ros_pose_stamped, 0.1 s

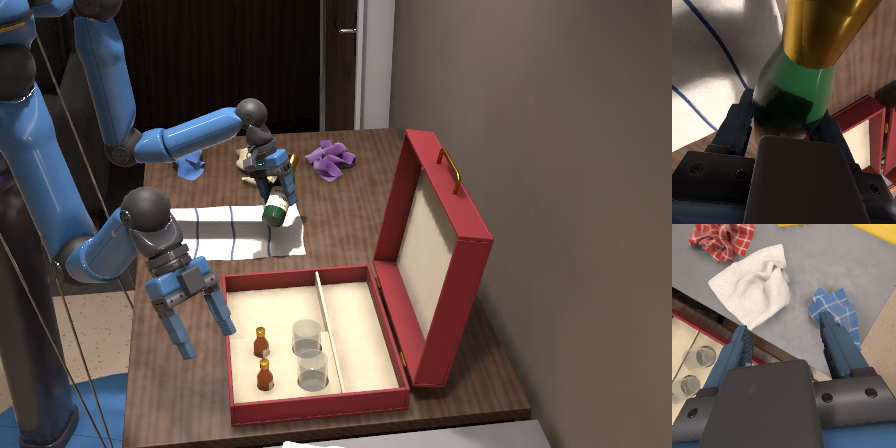R 517 -522 306, 48 -34 -81, -57 -82 0, 70. L 480 227 121, 32 -12 -94, 89 -31 34, 57. Base. Camera 853 -1522 1172, -11 84 -53, 99 14 1
right_pose: {position: {x: 0.5170, y: -0.5221, z: 0.3060}, orientation: {x: 0.907, y: -0.285, z: 0.295, w: 0.092}}
right_gripper: {position: 0.0701}
left_pose: {position: {x: 0.4797, y: 0.2270, z: 0.1213}, orientation: {x: 0.802, y: 0.571, z: 0.098, w: 0.144}}
left_gripper: {position: 0.0570}
base: {forward: 0.0000, left: 0.0000, turn_left: 0.000}

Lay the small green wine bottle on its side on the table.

right_pose: {position: {x: 0.5167, y: -0.5222, z: 0.3062}, orientation: {x: 0.907, y: -0.286, z: 0.295, w: 0.092}}
left_pose: {position: {x: 0.4614, y: 0.2289, z: 0.1162}, orientation: {x: 0.772, y: 0.613, z: 0.057, w: 0.157}}
left_gripper: {position: 0.0471}
base: {forward: -0.0002, left: 0.0000, turn_left: 0.000}
